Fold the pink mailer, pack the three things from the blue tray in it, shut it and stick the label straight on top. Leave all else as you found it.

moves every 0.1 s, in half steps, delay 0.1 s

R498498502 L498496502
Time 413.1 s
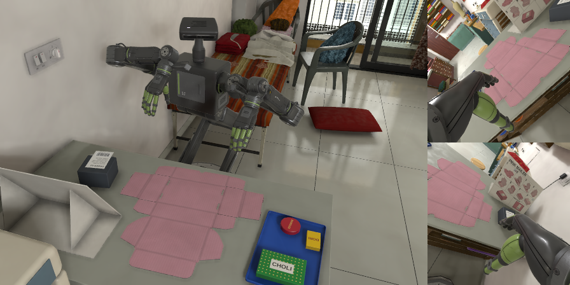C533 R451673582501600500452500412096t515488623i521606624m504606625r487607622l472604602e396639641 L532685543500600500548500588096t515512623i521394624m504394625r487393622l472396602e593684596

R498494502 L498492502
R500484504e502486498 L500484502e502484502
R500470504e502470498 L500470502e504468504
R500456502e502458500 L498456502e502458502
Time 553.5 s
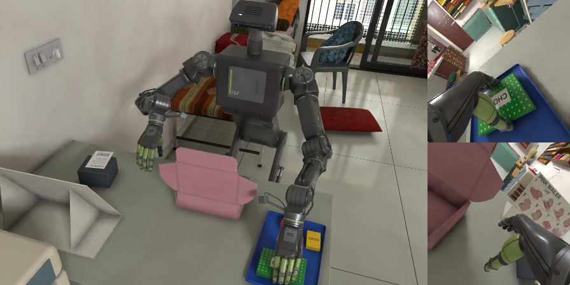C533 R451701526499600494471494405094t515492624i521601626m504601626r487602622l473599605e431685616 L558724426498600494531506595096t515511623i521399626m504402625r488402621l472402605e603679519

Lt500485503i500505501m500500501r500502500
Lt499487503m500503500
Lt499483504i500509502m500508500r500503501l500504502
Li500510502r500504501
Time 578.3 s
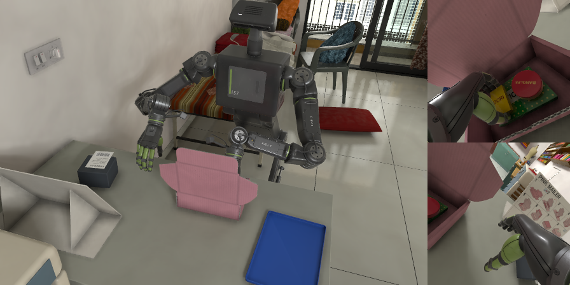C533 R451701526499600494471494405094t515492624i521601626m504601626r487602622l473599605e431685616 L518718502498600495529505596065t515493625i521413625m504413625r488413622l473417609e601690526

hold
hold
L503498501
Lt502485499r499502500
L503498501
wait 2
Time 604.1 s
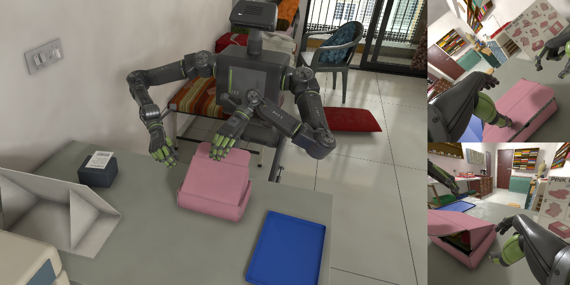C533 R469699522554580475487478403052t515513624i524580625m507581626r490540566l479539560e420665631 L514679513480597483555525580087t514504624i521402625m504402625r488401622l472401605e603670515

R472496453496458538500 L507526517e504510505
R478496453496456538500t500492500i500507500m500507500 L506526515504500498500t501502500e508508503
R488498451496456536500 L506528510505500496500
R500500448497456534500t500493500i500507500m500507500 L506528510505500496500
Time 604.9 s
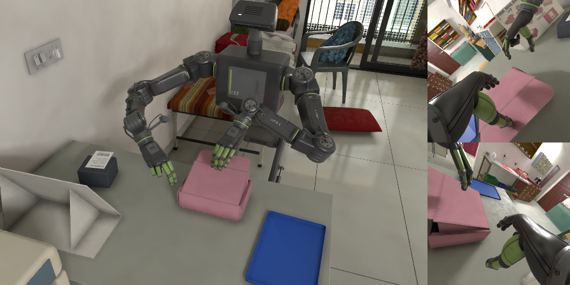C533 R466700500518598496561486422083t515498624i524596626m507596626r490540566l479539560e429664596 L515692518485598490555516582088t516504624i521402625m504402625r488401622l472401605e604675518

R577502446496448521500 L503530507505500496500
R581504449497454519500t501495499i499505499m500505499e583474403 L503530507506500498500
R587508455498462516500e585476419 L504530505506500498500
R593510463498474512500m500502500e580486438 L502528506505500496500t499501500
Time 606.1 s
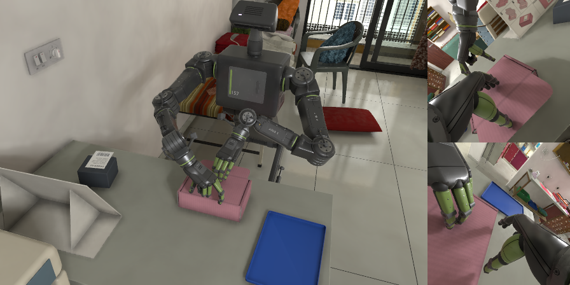C533 R501705483502600499591498458096t515490624i523604625m506604625r490540566l479539560e460659563 L516705520490600498556507583089t515506625i521402625m504402625r488401622l472401605e606681521

R502496504
Lt500499499
hold
hold
hold
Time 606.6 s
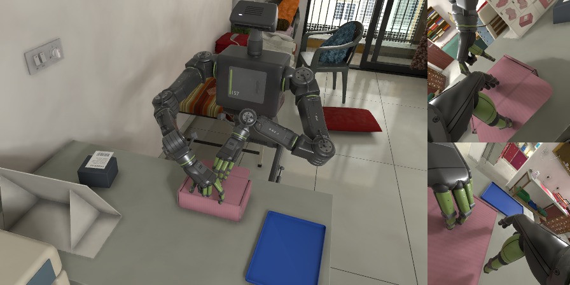C533 R501705483502600499590498457096t515490624i523604625m506604625r490540566l479539560e460659563 L516705520490600498556507583088t515505624i521402625m504402625r488401622l472401605e606681521

R505512513500496500500 Lt501500501
R508524520500492500500
R507526517
R503520507 L502500504496500502500t501502500i500497500m500497500r500498500l500498499
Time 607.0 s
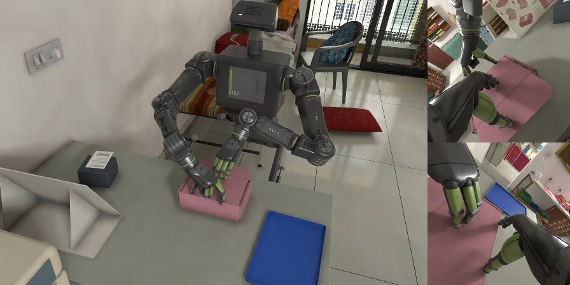C533 R502708486502600499592498461096t514489623i523604625m506604625r490540566l479539560e459661565 L516705520490600498556507583088t515505624i521402625m504402625r488401622l472401605e606681521

R500518504 L501508508486498508500t500503500
R497516503500500500500t503503501 L499516513476496514500t500505499i500497500m500496500r500496500l500497499
L499520513471496519500
Rt504505502i501499501 L501522513471498519500t501505498i500498499m500497500r500497500l500498499e524526522
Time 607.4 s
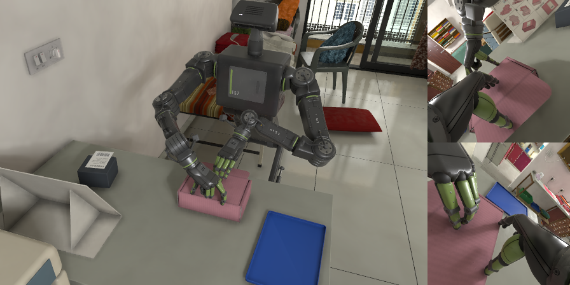C533 R503709486500600499592499461096t513487623i523604625m506604625r490540566l479539560e460661564 L516707521483598486553521582095t514508624i521397625m504398625r488397622l472399604e607683522

L502522510471498519500t502505499r500498500e526524522
Rt504505502 L502522506469500519500t502505498i500497499m500497500r500497500l499497498
Rt503503501i500498501 L504522509467500520500
Rt502508502i500496501m500496500r500500499l500500499 L507522512467500520500l500498499
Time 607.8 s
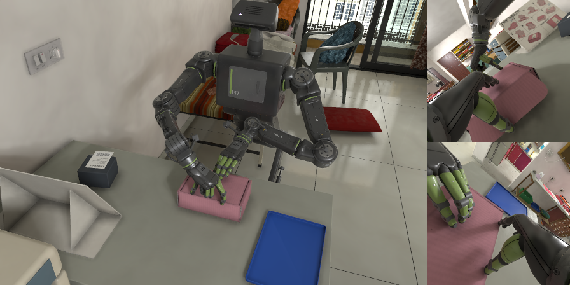C533 R503708486500600499592499461096t514488623i524604625m506604625r490540566l479539560e460661564 L516710522470589465548546575096t516515622i521398625m504395626r488394622l472398603e612689527

Rt502512503i500493502m500494500r500500497l500500497 L506516508467500520500t500496501
Rt502520504i500491502m500491500l501500497 L503510503471500519500t500495502
Rt502516504i500495501m500496500r500500497 L499498492479502513500t500494502
Rt502512503i500498500m500501500r500500497l501501497 L493484479488502507500t500494502e502488490
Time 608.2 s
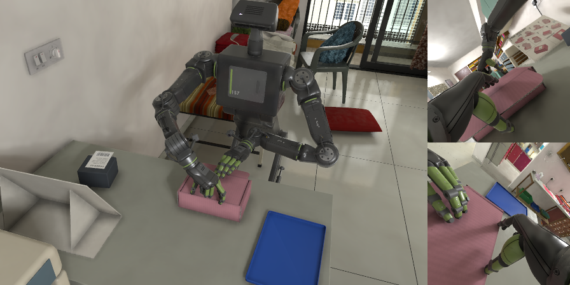C533 R502708486501600499592499461093t513489623i524599626m506596625r490540563l479539557e460661564 L517713523459574447540567563096t517513622i521395624m504394626r488393622l472396602e618695534

Rt502508502i500502499m500504500 L489470468500500500500t499493502
Rt504505502m500504500r500500497l500500498 L487462464512498493500
Rt505504502i502503499m500503500r499501498l499501499 L485462465521498487500t498495501
Rt507503501i503504499m500503500r499501500 L485464465525500483500
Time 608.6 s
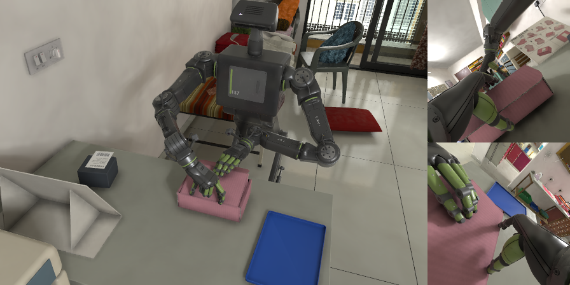C533 R502708485501600498592499460093t508491623i520598626m506600626r491540560l479540554e460661564 L515707518460577450541564565096t517511623i521395624m504394626r488393622l472396602e617691531

Rt507502501r500501502l500500501 L484464468529500481500t498497500
Rt507501501l501499502 L486466471531500481500t498492503i500502501m500501500r500506500l500504502e469452461
Rm500501500r500500503l501499503 L486474467531500481500t500490502i500507502m500504500
L485482463529500481500t502483503i500510503m500505501
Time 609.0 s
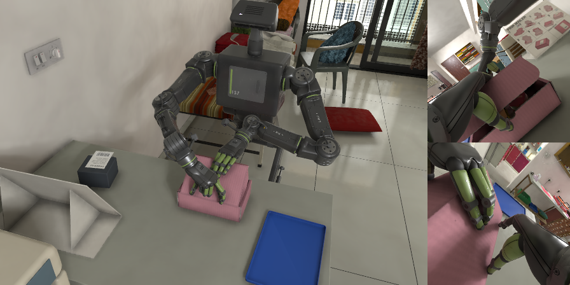C533 R502707485502600498592497460096t508490623i520600626m506602626r490541561l479540555e460661564 L513700512470589466548545576096t514511623i521391623m504392625r488396621l472398604e612683523

L489494474521500487500t502475503i500514504m500507501
Rt507502502i503501500r500500501l500500501 Lt501474502i500516504m500508501r500504501
Ri503500500 Lt499484500i500516504m500508501
Rr500500501 Lt498493499i500511503l500501501
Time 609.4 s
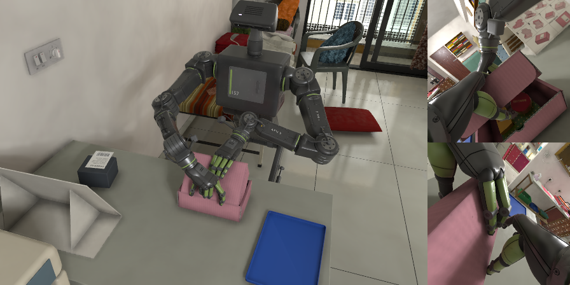C533 R502709485502600498592498460096t509489623i521603625m506603626r490541564l479540558e460662564 L511698508476594475550534580076t518489626i521397625m504398626r488401622l472400604e608678520

Rt506504502m500499500 Lt497500499i500507502m500502500
Rt505507502i503498501m500498500r500500499l500500499 L501498502500500500500t498502499i500506502m500501500
Rr500500497l500500498
Lt499496500i500509502m500504500l500503502
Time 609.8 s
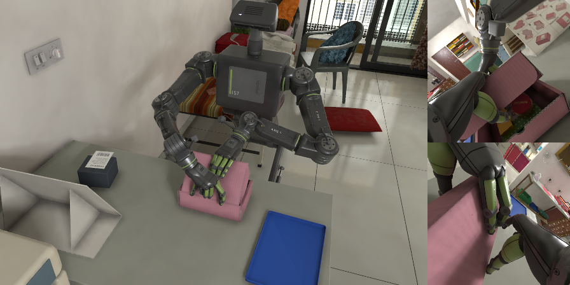C533 R502709485502600498592498460095t511492624i521603625m506601626r490541563l478540557e460662565 L511698508475593474549536580079t516493625i521399626m504399626r488401622l472401605e609678520

Rr500500497l501501498 Lt499495500
L501498502500500500500m500503500
Lt499493500i500507501m500503500l500502501
Li500507501
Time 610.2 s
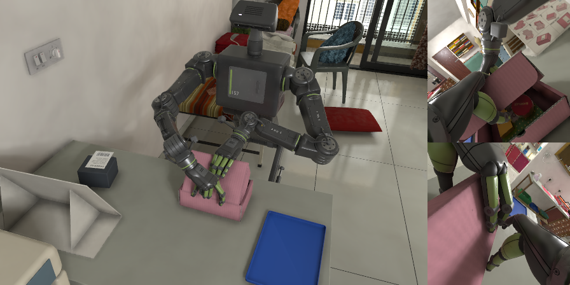C533 R502709485502600499592497460092t512495624i522603625m506601626r490541560l479541555e459662565 L511698508475593473549536579076t515492625i521401626m504402626r488401622l472404606e609678520

Rr500501499l500500499 Lt500493500i500507501m500503500l500502501
Rt503501501 Lt500495500i500506501m500502500
Rt503499501i502498501m500501500 Lt500498500i500502500m500501500l500499500
Rt502498500r500500501l500500501 Lt500502500i500499500m500499500r500499500l500498499
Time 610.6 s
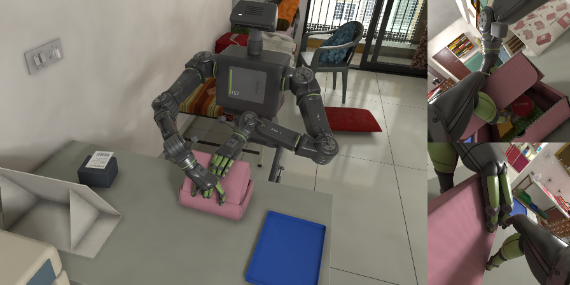C533 R502710485503600498592497461092t513495625i522603625m506601626r490542559l479541554e459662565 L512698508475593474549536579073t515491625i521401626m504403625r488401622l472406607e609678520

Ri502499501r500499502l500499502 Lt500504500i500497500m500496500r500497500l500496498
Rt502498500m500501500r500499503 Lt500505500i500496499m500494500r500494500l500494497
Rt502498500l501499502 Lt500516499i500496499m500492500r500494500l500494497
Rt502497500m500501500r500500502 Lt500519497i500497499l500494497
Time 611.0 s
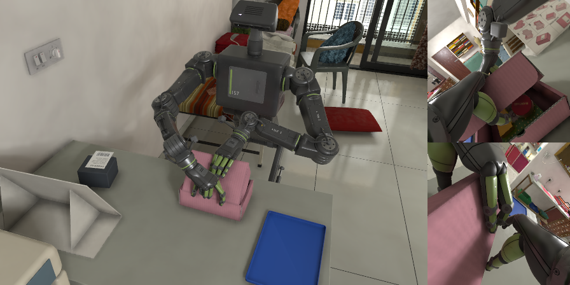C533 R502709485503600498592497460094t513494625i522604625m506602626r490541562l479539556e459662565 L512698508475593474549535580089t515501625i521398625m504396626r488396622l473403606e609678520

Ri502499501l500500502 Lt500518496r500498499l499494497
Rr500500502 Lt500511495l499494497
Rl500500501
Lt500500499r500499500
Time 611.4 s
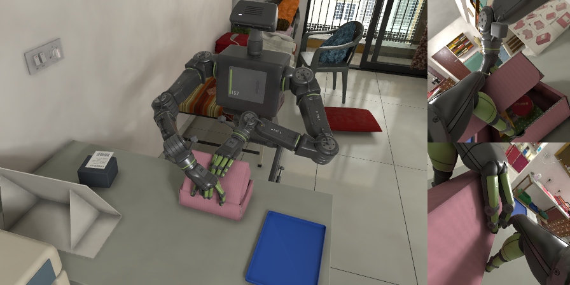C533 R502710485503600498592497460096t513492624i522604625m506603626r490541564l478539558e459662565 L511698508475593474549535580096t517522619i521395624m504394626r487394621l472396603e608678520

L500504500507500495500t500496502
L497506499517502489500t498493503
L497504497519502488500t498492503
L497502497515502489500t498493503
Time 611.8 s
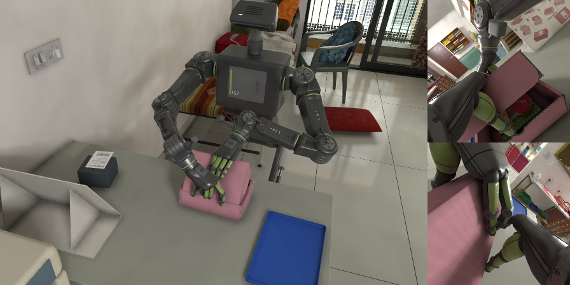C533 R502710485503600498592497460096t513492624i522604625m506603626r490541564l479539558e459662565 L511699508480596481551527582096t517519620i521395624m504394626r487393622l472396602e607677519

L497502497514502492500t500493503
L497502497516500491500t499493502
L496504495514500492500t502493502
Rt502499500l500500501 L496506495512502493500
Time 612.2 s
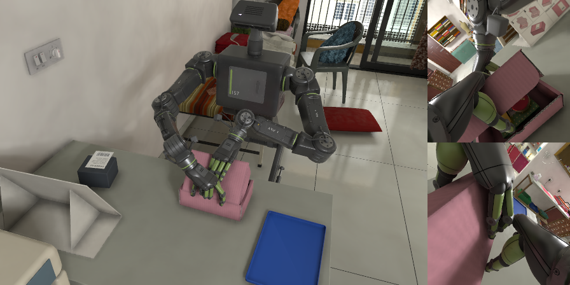C533 R502710485503600498592497460096t513492624i522603625m506603626r490541564l479539558e459662565 L511699507486599492553514584096t516512622i521392623m504393625r487393622l472396602e604675518

L497510497512500493500t502495501m500501500
L497512497512500493500t501494501i500503501
Lt500494501
L500506500i501505502
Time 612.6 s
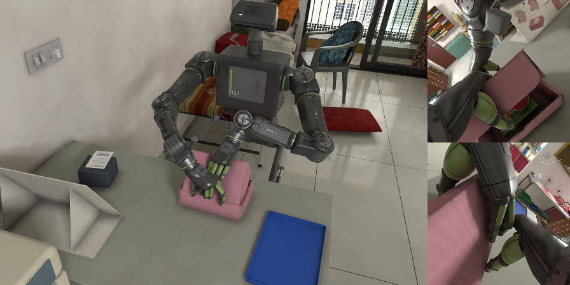C533 R502710485503600498592497460096t513492624i522603625m506603626r490541565l478539559e459662565 L510700507490599498554507584096t518508623i521391623m504392625r487393622l472396602e602674517

L501506502t499499500i501506502m501503500
Lt499500500
Li500507503m501503501
Lm500503501
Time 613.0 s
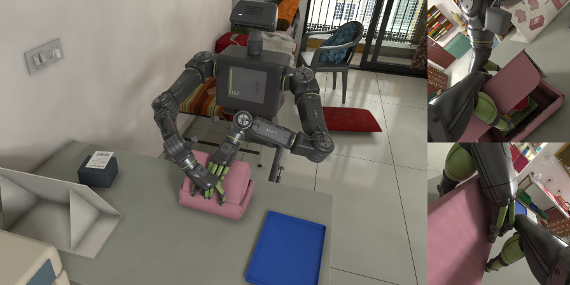C533 R502710485503600498592497460096t513492624i522603625m506603626r490541565l478539559e459662565 L510700506490599498554507584096t518509623i521392623m504393625r487393622l472396602e602674517

hold
Lt499498500i500507502m500503501
Lt498498500
hold
